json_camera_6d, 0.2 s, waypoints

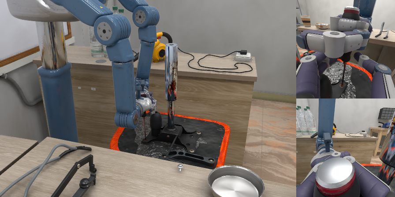R 9 -21 1298, 36 -40 84, 93 7 -37, 0, tips 0 2 138, 12 -32 63, -12 -32 62. L -19 51 1274, 6 51 -86, -100 4 -5, 38, tips 0 28 146, 12 -27 147, -12 -27 147. Camera 1364, -2 -91 -42
{"right": {"position": [0.009, -0.021, 1.298], "rotation": [-0.092, -0.915, -0.393, 0.927, 0.065, -0.370], "gripper": 0.000, "thumb": [0.000, 0.002, 0.138], "index": [0.012, -0.032, 0.063], "middle": [-0.012, -0.032, 0.062]}, "left": {"position": [-0.019, 0.051, 1.274], "rotation": [-0.013, -0.859, -0.511, -0.998, 0.043, -0.047], "gripper": 0.038, "thumb": [0.000, 0.028, 0.146], "index": [0.012, -0.027, 0.147], "middle": [-0.012, -0.027, 0.147]}}

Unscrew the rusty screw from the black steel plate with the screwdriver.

{"right": {"position": [0.007, -0.019, 1.299], "rotation": [-0.083, -0.910, -0.406, 0.930, 0.075, -0.359], "gripper": 0.000, "thumb": [0.000, 0.008, 0.135], "index": [0.012, 0.013, 0.022], "middle": [-0.012, 0.017, 0.024]}, "left": {"position": [-0.019, 0.054, 1.268], "rotation": [-0.013, -0.858, -0.513, -0.998, 0.043, -0.047], "gripper": 0.037, "thumb": [0.000, 0.028, 0.146], "index": [0.012, -0.027, 0.147], "middle": [-0.012, -0.027, 0.147]}}
